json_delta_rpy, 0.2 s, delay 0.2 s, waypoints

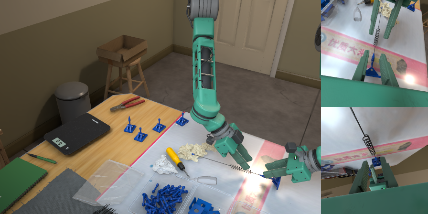R 402 127 768, -2 70 -71, -100 -2 0, 31. L 401 182 763, 1 -76 -65, -100 -2 1, 28. Base. Camera 1142 175 1462, -74 -38 -56, -46 89 0

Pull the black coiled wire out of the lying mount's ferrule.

{"right": {"position": {"x": -0.4, "y": 3.5, "z": -23.2}, "rotation": {"roll": -0.4, "pitch": -0.2, "yaw": 0.1}}, "left": {"position": {"x": -0.3, "y": -1.8, "z": -22.3}, "rotation": {"roll": 0.2, "pitch": -0.5, "yaw": 0.4}}, "base": {"forward": 0.1, "left": -0.5, "turn_left": 0.1}}
